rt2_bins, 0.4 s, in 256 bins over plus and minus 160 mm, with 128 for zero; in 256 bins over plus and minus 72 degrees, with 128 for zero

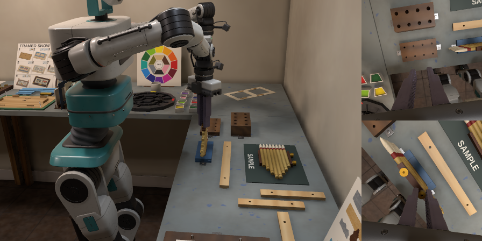R 409 4 138, 0 0 -100, 68 -73 0, 16. L 408 269 249, 0 0 -100, -4 -100 0, 24. Base. Camera 447 -1201 628, -9 92 -37, 100 9 -3

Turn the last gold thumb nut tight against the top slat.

0 127 128 128 129 128 43 255 128 128 128 128 128 128 207 128 128 128
